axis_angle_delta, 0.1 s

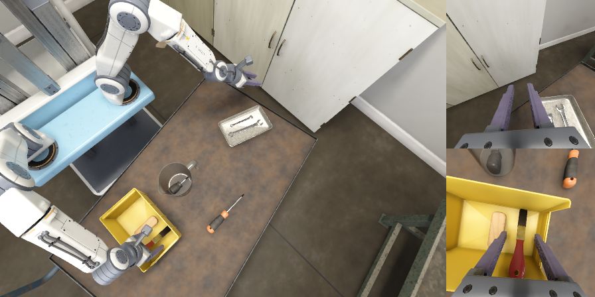R 789 -103 678, 2 24 -97, 100 7 4, 60. L 619 605 762, 26 73 -63, 94 -34 0, 28. Camera 881 82 1539, -18 26 -95, 71 70 6

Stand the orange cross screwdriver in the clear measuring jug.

right position: 0.1 -0.3 3.5
left position: 0.0 0.0 0.0
